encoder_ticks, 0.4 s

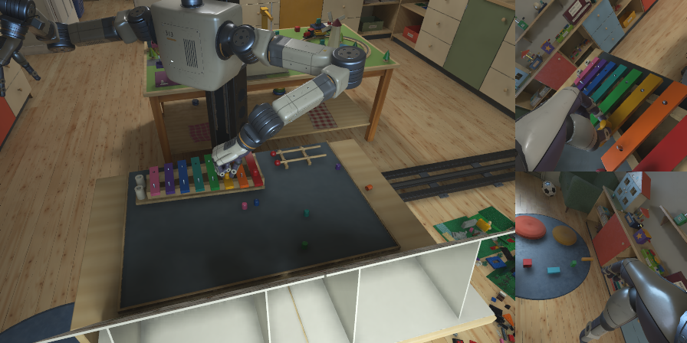R joints 68 62 -39 113 -113 96 -142, 536 -321 251, 0 0 -100, 100 0 0, 96, tips 15 -12 123, 21 106 124, 4 106 125, -13 107 122, -28 104 102. L joints 43 91 -52 114 116 -53 -51, 423 352 79, 2 -3 -100, -46 89 -3, 2, tips 16 -35 124, 17 -59 125, 6 -45 63, -10 -43 56, -22 -41 51. Torso joints 597. Base. Camera 1007 771 720, -66 -36 -66, -48 88 0
2827,2749,1610,3330,757,3139,432,96,15,-12,123,21,106,124,4,106,125,-13,107,122,-28,104,102,2537,3080,1459,3343,3370,1440,1471,2,16,-35,124,17,-59,125,6,-45,63,-10,-43,56,-22,-41,51,597,0,0,2048

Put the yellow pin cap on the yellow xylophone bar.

2828,2749,1610,3330,757,3139,432,96,15,-12,123,21,106,124,4,106,125,-13,107,122,-28,104,102,2537,3080,1458,3344,3369,1440,1470,9,16,-29,124,17,-65,126,6,-45,64,-10,-43,56,-21,-41,52,597,0,0,2048
